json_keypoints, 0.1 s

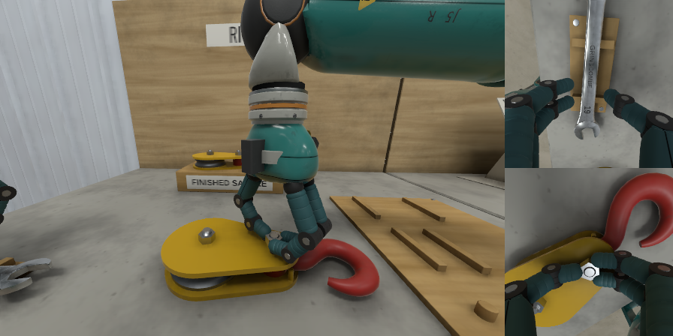R 386 -8 30, 0 -1 -100, -65 -76 1, 9, tips 0 -15 129, 12 11 130, -12 11 130. L 335 356 45, 0 0 -100, 100 1 0, 34, tips 0 26 145, 12 -25 147, -12 -25 146. Base. Head 4 14. Camera 201 6 175, 97 7 -24, 7 -100 0
{"right": {"points": [386.1, -7.3, 150.3, 394.8, 2.9, 30.2, 376.4, -18.8, 30.4], "thumb": [0.0, -15.0, 128.8], "index": [11.5, 10.5, 130.4], "middle": [-11.5, 10.8, 130.4]}, "left": {"points": [335.0, 356.2, 165.4, 361.8, 356.2, 45.4, 307.8, 355.7, 45.5], "thumb": [0.0, 26.2, 145.0], "index": [11.5, -25.1, 146.8], "middle": [-11.5, -24.8, 146.3]}, "base": [0.0, 0.0, 0.000], "head": [0.068, 0.245]}

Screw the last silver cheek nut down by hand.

{"right": {"points": [385.2, -6.7, 150.3, 393.9, -3.6, 30.2, 375.1, -10.5, 30.4], "thumb": [0.0, -7.7, 124.7], "index": [11.5, 2.6, 126.4], "middle": [-11.5, 2.7, 126.4]}, "left": {"points": [334.8, 356.4, 165.4, 361.8, 356.4, 45.4, 307.4, 356.0, 45.5], "thumb": [0.0, 26.5, 145.1], "index": [11.5, -25.1, 146.1], "middle": [-11.5, -25.2, 146.4]}, "base": [0.0, 0.1, 0.000], "head": [0.067, 0.245]}
